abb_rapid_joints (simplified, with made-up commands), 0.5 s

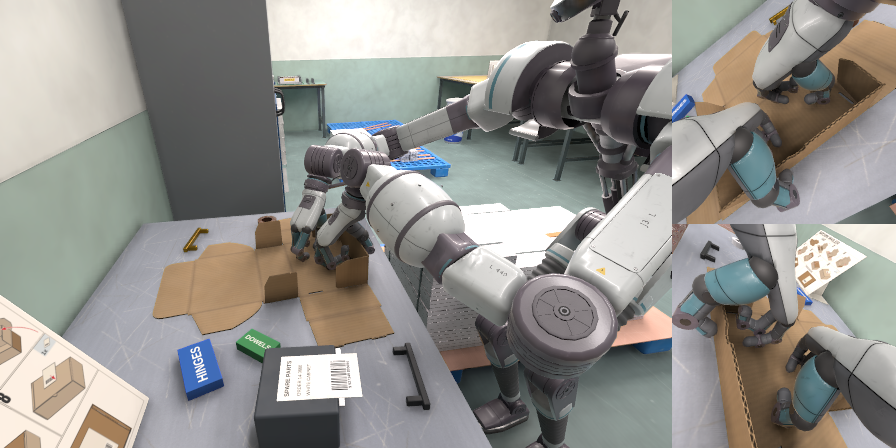R joints 67 57 -42 114 64 -61 2, 681 -233 0, 1 0 -100, 76 65 1, 17, tips 24 32 132, 26 86 133, 9 54 92. L joints 90 16 -70 106 48 -101 67, 608 -136 13, -35 6 -93, -92 18 36, 27, tips 25 -24 132, 25 -89 134, 9 -54 93. Torso joints 375. Base. Camera 892 564 496, -30 -84 -44, -94 34 -2
T_ROB_R: MoveAbsJ [66.7,57.4,-42.2,114.1,63.7,-61.0,2.3], v10, fine, tool0;
T_ROB_R: g_MoveTo 17.1;
T_ROB_R: Set_thumb [24.3,32.4,131.7];
T_ROB_R: Set_index [25.6,85.5,133.0];
T_ROB_R: Set_middle [8.6,54.3,91.6];
T_ROB_L: MoveAbsJ [90.3,15.8,-70.3,106.4,48.0,-100.5,66.5], v10, fine, tool0;
T_ROB_L: g_MoveTo 26.6;
T_ROB_L: Set_thumb [24.8,-24.5,132.5];
T_ROB_L: Set_index [25.1,-88.6,133.7];
T_ROB_L: Set_middle [8.8,-54.3,93.0];
Set_torso [375.4];
Set_base [0.0,0.0,0.0];

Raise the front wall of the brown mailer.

T_ROB_R: MoveAbsJ [73.4,56.8,-40.5,110.8,73.7,-67.7,-6.2], v150, fine, tool0;
T_ROB_R: g_MoveTo 25.4;
T_ROB_R: Set_thumb [24.3,26.6,133.3];
T_ROB_R: Set_index [24.5,89.7,135.2];
T_ROB_R: Set_middle [8.6,54.4,92.2];
T_ROB_L: MoveAbsJ [89.7,15.3,-70.5,103.9,49.7,-100.5,65.2], v20, fine, tool0;
T_ROB_L: g_MoveTo 30.6;
T_ROB_L: Set_thumb [22.8,-25.5,132.5];
T_ROB_L: Set_index [23.1,-98.0,137.8];
T_ROB_L: Set_middle [8.8,-54.3,93.1];
Set_base [0.0,0.1,0.0];
